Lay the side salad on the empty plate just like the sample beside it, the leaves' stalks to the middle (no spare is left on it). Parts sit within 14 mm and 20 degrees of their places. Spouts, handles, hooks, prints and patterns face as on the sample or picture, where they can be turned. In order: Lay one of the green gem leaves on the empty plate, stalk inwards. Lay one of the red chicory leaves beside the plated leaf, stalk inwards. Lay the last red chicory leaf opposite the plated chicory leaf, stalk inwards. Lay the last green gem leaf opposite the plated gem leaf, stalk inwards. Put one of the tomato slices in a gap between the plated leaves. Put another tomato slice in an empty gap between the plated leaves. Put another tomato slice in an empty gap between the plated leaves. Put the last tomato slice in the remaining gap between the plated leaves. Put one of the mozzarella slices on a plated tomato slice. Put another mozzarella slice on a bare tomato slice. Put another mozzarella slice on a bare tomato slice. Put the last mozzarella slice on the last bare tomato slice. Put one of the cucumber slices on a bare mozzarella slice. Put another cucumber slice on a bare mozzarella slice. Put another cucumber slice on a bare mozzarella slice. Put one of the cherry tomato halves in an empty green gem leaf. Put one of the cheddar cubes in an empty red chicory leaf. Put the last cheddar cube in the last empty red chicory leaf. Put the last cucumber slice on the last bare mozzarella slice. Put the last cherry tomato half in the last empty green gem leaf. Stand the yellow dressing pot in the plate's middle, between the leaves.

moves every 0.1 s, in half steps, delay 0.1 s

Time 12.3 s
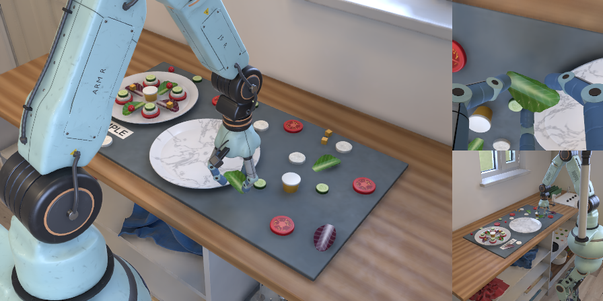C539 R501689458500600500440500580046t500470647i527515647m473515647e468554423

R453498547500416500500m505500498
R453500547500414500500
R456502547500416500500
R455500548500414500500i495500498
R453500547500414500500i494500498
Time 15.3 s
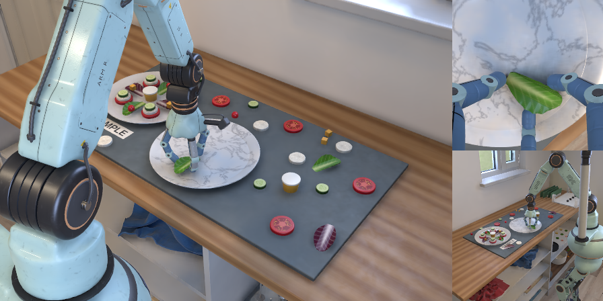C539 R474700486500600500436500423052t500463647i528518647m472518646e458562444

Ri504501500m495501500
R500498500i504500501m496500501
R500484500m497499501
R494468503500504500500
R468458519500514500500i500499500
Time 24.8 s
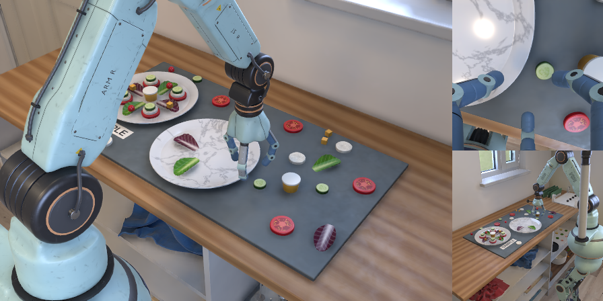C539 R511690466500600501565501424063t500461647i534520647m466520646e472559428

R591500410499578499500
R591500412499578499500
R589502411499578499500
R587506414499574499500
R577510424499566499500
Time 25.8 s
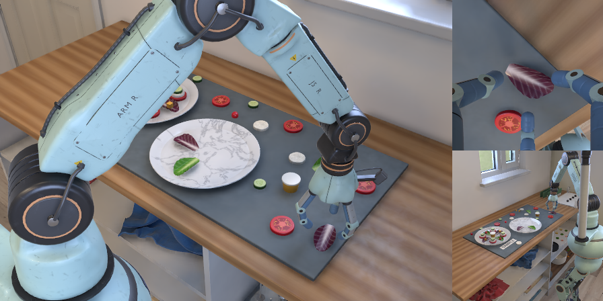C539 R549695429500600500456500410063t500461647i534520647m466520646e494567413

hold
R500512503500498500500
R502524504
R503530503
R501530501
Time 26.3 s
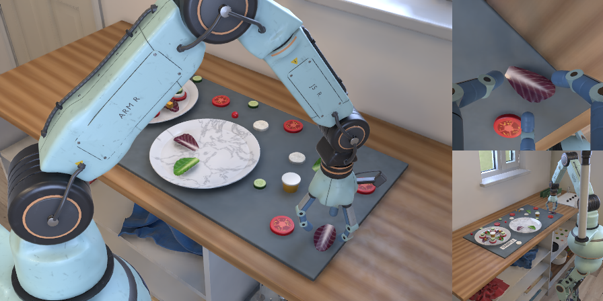C539 R549697429500600500457500410063t500461647i534520647m466520646e495568413

R500524500
R500514500
R500506500
hold
hold
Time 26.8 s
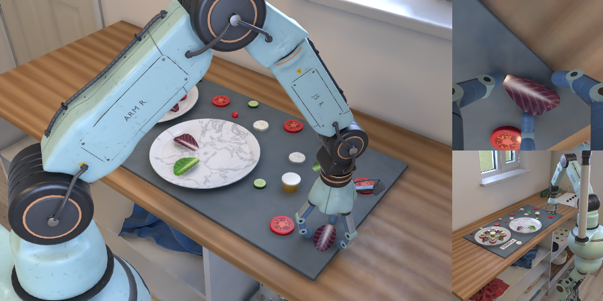C539 R549703430500600500457500410063t500461647i534520646m466520646e497571414

R500498500t500505500i496498500m503498501
R500494500
Rt500505500i496498500m504498500
Rt500505500i496498500m505497500
Rt500505500i496498500m505497500
Ri496498500
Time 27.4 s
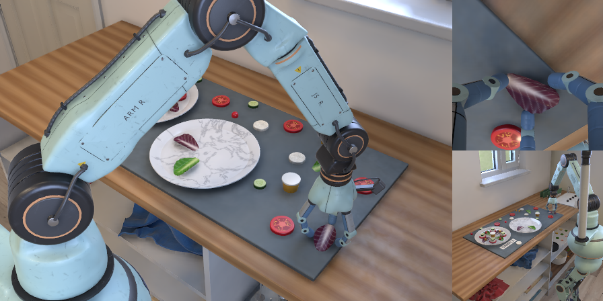C539 R549702430500600500457500410051t500467647i530517646m471517647e497571414

Rt500503499i497498499m503498499
Rt500501499
Rt500499500i497499500m502499499
R500498500m502500500
R500492500t500499501m503500500
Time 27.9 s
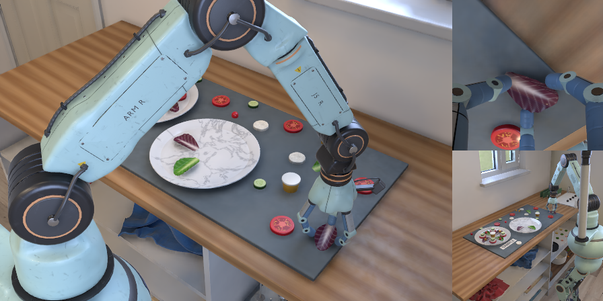C539 R549702430500600500457500410046t500470646i528516646m472515646e497571414

R499482501500498500500i496499500
R495466506499492501500
R488454513499486501500i496499500m504500500
R466454536500472500500i496499499m504500499
R440460561500458500500i495499499m505499499
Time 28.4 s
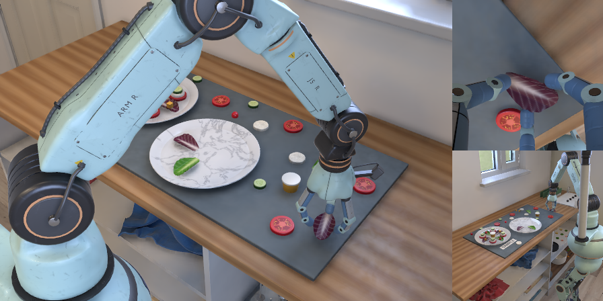C539 R548695431500600500462500407047t500469647i528515647m472515647e493567414

R425474580500450500500
R419488586500446500500
R418496587500444500500m505499499
R419500589501444501500m506499499
R419502586500446503500i494500498m506499498
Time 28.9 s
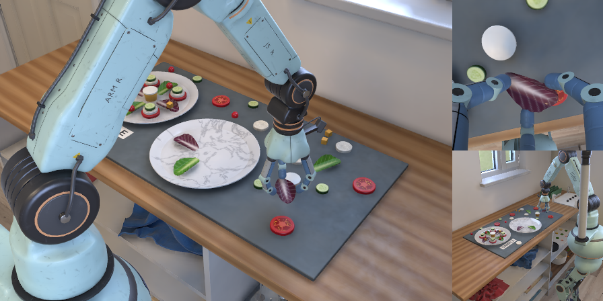C539 R526689454501600500514500401046t500469647i527515647m472516647e479560422

R419500586500446503500
R419500586501446501500m506499498
R419500586501446501500
R423504582501450501500m507499498
R434510573501456501500i494499498
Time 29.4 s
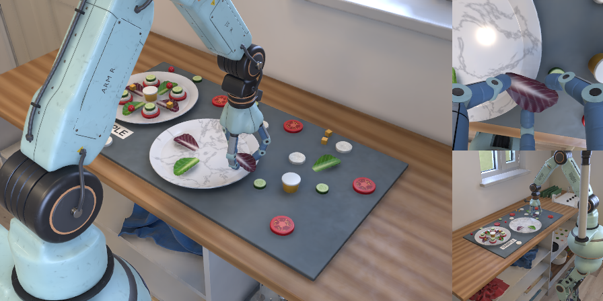C539 R503689477500600500561500421046t500469647i527515647m473515647e469559432

R455518551501468501500i493499498
R473524529500478500500
R488518513
R497506503501498501500m507499499
hold
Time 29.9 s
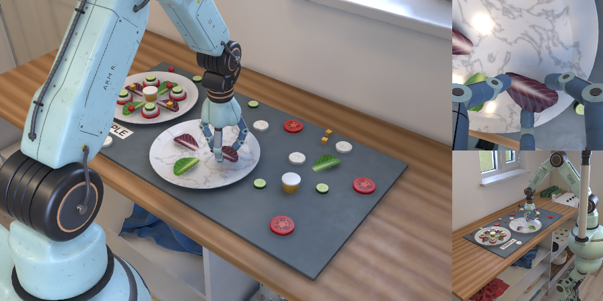C539 R494693487500600499577499437046t500469647i527515646m473515646e466563440

Ri492499499m508499499
R500500500m508499498
R500502500
R501512499500502500500
R501522499500504500500i492499498m508499498
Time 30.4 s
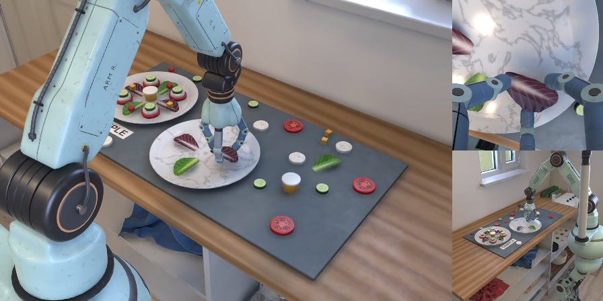C539 R494694487500600500577500437046t500469647i527515647m473515647e466563440

R501526499500504500500
R501524499m509499498
R500518500i491499498
R500510500i491499497
R500504500
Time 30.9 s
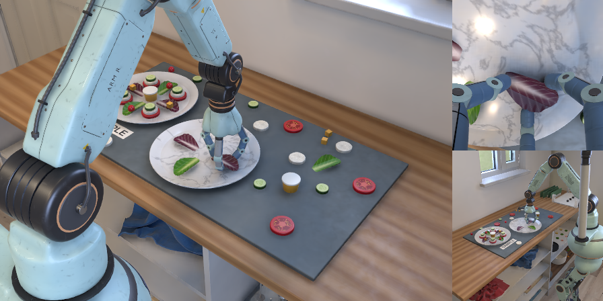C539 R494700487500600500576500435046t500469647i527515647m473515647e468566443

Rm509499497
Ri491500497
hold
Rt500496500i494502498m505501498
Rt500491499i500505498m500504498
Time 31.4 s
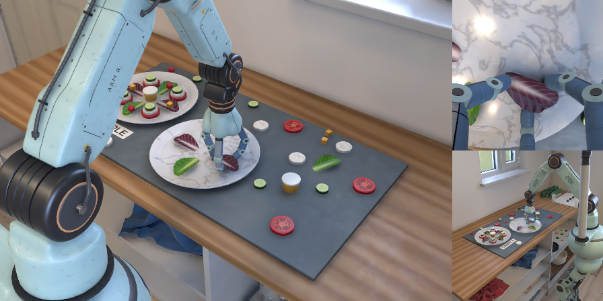C539 R494700487500600500576500435045t500469647i527515646m473515646e468566443

R500498500t500492500i501505499m499505499
Ri502504499m498505499
Ri503503500m498503500
Ri503501500m497502500
R500498500i504499501m496499501
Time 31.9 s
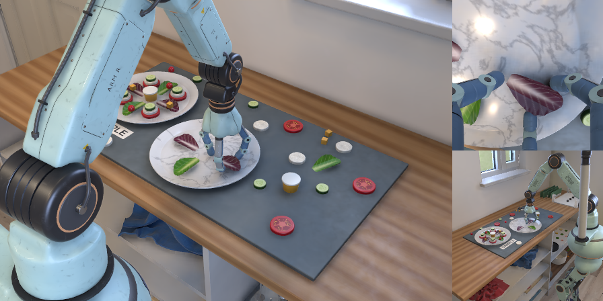C539 R494700487500600500576500435058t500461647i530521645m470521645e468566443

R500486500i504498501
R503472500500496500500m497499501
R525460499500484500500
R557458498500468500500
R588470497500452500500
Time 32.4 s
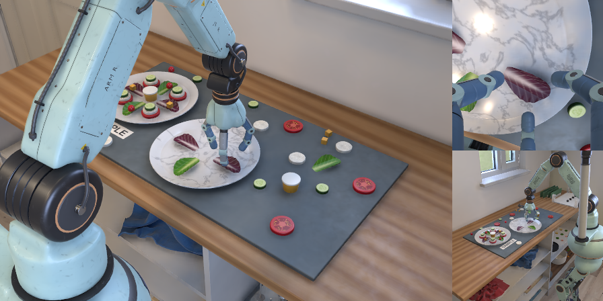C539 R498693487500600500581500442062t500461647i534519646m466520646e467564440

R610484497499442499500
R617496495499438499500
R622500496500434500500
R622500496500434500500
R620500495500436497500
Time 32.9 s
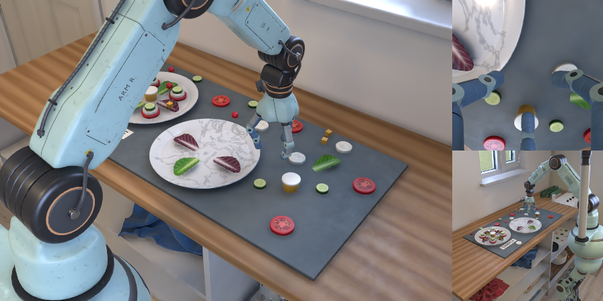C539 R529690486499600500600501495062t500461647i534519646m466520646e480570438

R612506495500440497500
R600512496500444497500
R572522496501458499500
R540530499500474500500
R516522501499486499500
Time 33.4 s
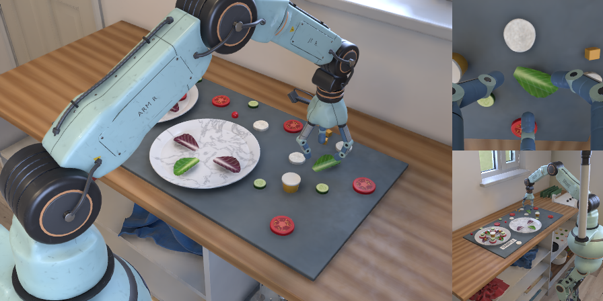C539 R555693485499600500591501542062t500461647i534519646m466520646e495585439

hold
hold
hold
R500512503
R499524504500498500500
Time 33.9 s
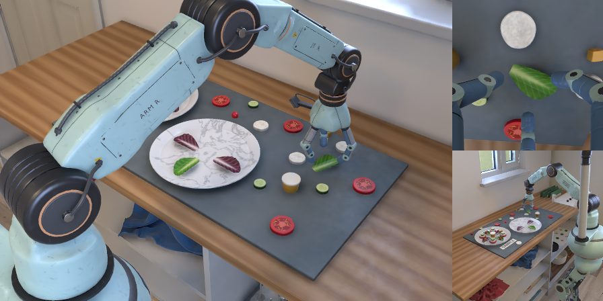C539 R556695485500600500589500546062t500461647i534519646m466520646e496588439

R500532503
R500532503
R500524500
R500514500
hold
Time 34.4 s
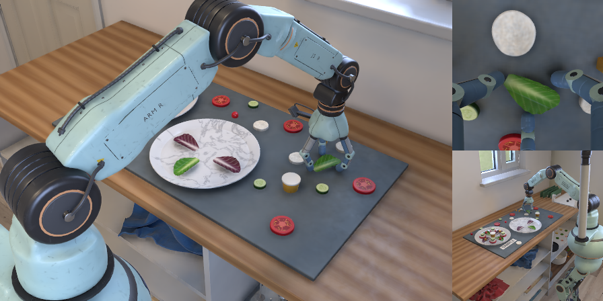C539 R556703486500600500589500547062t500461647i534519646m466520646e498593441

hold
R500498500t500506500i496498501m504497500
R500494500
Rt500506499
Rt500505500i495497500m504498500
Rm504498500
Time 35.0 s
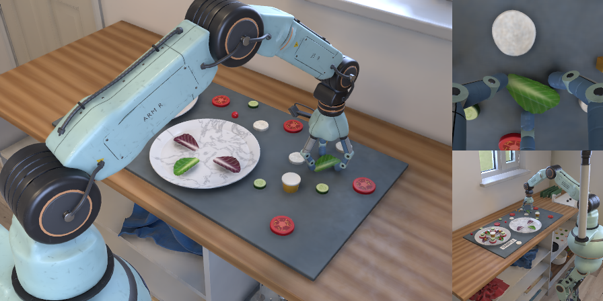C539 R556702486500600500589500547054t500466647i531518647m469518646e498593441

Rt500503499i496498498m503498499
Ri497498499m503498499
Rt500499500i498499500m503499500
Rt500499501
R500498500i497500500m503499500
